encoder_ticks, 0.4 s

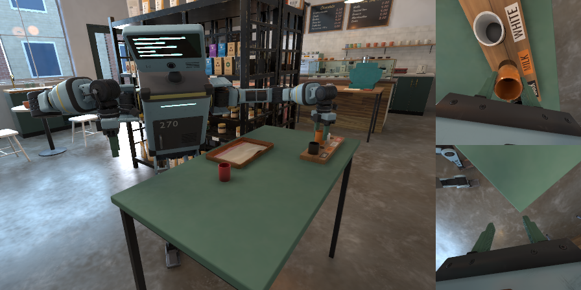R joints 134 57 -88 113 102 -100 -34, 462 -280 153, 1 -1 -100, 100 2 1, 60. L joints 107 82 -68 78 86 -99 -94, 446 631 81, 0 0 -100, 100 0 0, 47. Torso joints 371. Base. Camera 1292 -172 437, -89 29 -34, 32 95 -3
3567,2695,1048,3330,3205,909,1656,60,3261,2981,1272,2940,3028,927,977,47,371,0,0,2048

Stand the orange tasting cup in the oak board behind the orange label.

3567,2696,1048,3330,3205,909,1656,60,3256,2984,1271,2942,3030,934,976,37,371,0,0,2048
